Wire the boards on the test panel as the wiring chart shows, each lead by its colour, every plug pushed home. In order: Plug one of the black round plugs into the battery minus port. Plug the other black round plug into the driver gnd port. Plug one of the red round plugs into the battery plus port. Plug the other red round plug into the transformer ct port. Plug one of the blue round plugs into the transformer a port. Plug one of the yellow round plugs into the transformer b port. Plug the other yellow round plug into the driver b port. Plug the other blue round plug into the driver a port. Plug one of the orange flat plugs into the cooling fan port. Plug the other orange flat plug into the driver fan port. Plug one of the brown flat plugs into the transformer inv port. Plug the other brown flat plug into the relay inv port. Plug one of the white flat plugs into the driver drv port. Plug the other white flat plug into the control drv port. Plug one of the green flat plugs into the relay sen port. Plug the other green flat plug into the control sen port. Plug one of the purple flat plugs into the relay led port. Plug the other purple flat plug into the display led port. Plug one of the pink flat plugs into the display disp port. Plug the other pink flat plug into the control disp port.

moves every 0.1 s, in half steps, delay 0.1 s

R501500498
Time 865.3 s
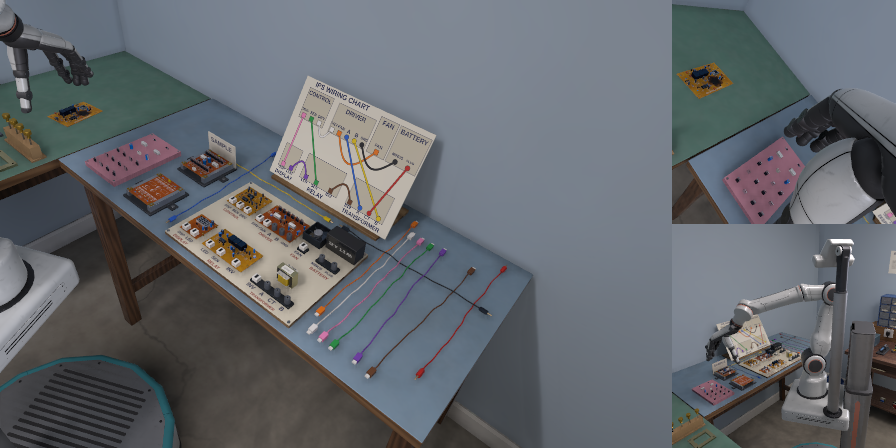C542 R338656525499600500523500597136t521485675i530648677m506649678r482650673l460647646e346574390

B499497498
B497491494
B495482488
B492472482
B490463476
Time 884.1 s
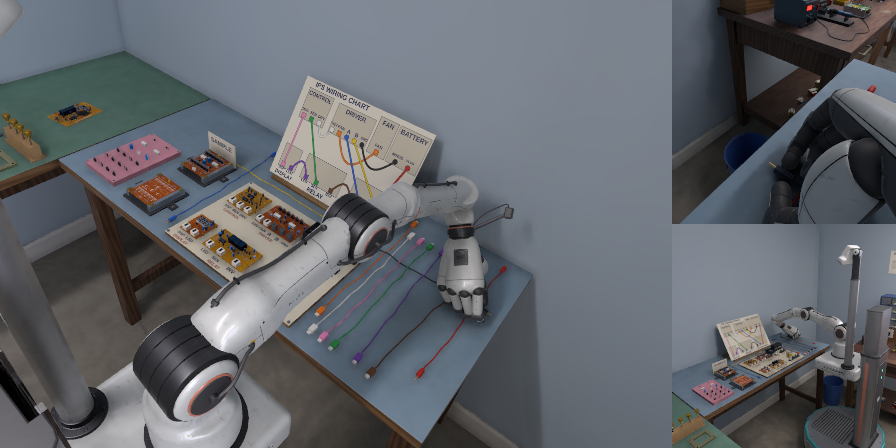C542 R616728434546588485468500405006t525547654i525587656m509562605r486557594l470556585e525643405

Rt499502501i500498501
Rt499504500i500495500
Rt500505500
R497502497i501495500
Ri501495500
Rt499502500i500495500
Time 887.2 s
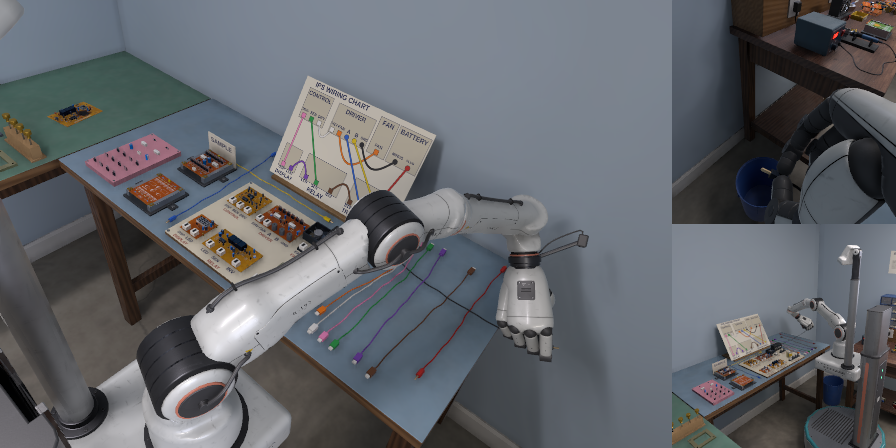C542 R640710395543589488467503406000t525553654i528577657m509564590r485561580l469560573e534625384

R531450436504504502500
R528446439
R524440444503502503500m500500499r500501499
R512430464504502502500t502514493i501487492
R500420484504502502500t501512494i500489493
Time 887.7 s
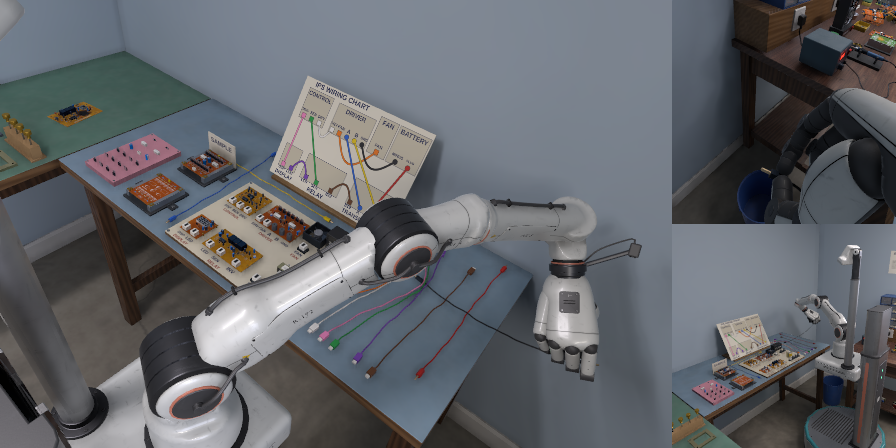C542 R647698380540591490465505407000t525553654i528577657m509564589r486561580l469560572e536621376

R487418506503502503500t502515493i501486492
R478422520503504503500t502514493i502488493
R471424531504504502500t503516491i503485491
R468428534505502503500t503519490i503483490
R460430540513498503500t503521488i503480487
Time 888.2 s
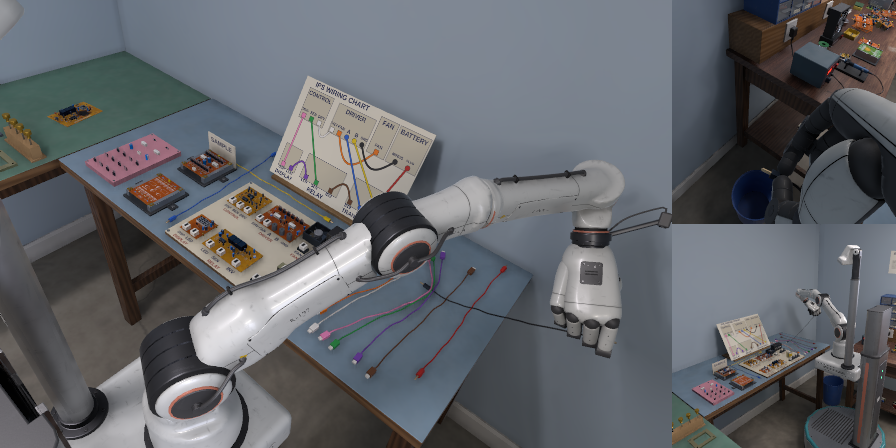C542 R644677382538592493462509408000t525553654i528577657m509564589r486561579l469560572e534617375

R455440547521494504500t503522488
R453440546527494504500t503522487i502479486m500500501
R453442546527494504500t504523487i504479486r500500501
R454446545527492504500t504523486l501499501
R456450544524492504500t504522487
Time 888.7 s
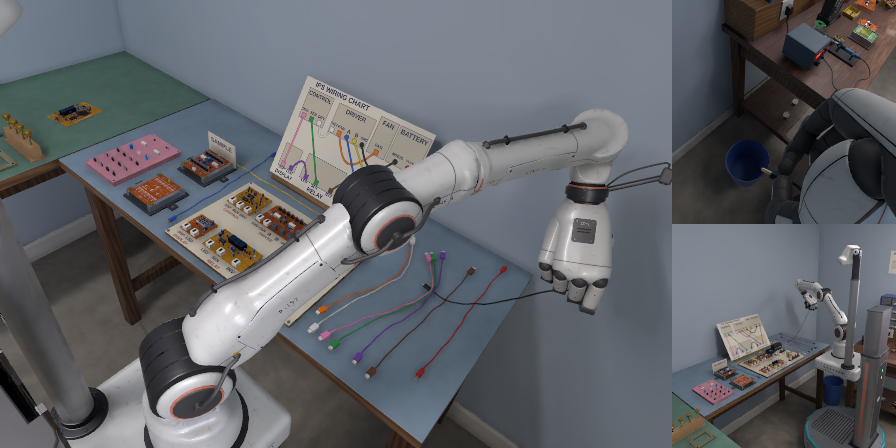C542 R633660395536593512466525409000t525554654i527577657m509564589r486561580l469560572e525604373

R456452544524492504500t505524485i505478485r500500499l501500500
R454456545524492504500t505525485i505477485
R454460545524492504500i505477484
R454462548525492505500t504526484i505476484
R452464552525492505500
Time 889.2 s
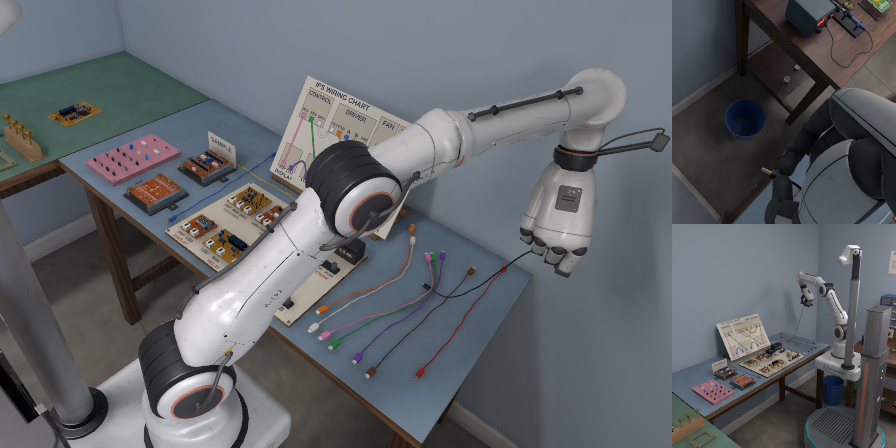C542 R620646410531588537472545415000t525554655i526577657m509564590r486561580l469559572e514592369

R452466552523490507500
R452466552523490507500
R452468552523490507500
R451470550522490505500
R449470552522490505500
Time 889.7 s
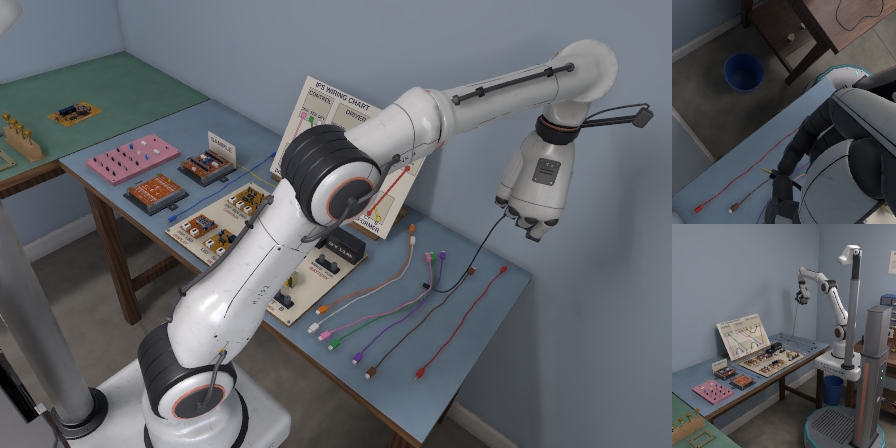C542 R608638425524580555475560424000t525554654i527577657m509564590r486561580l469559572e508588367

R446472551522490508500
R442476552523490512500
R432486550524490514500
R420498544522490518500
R411510536520492522500
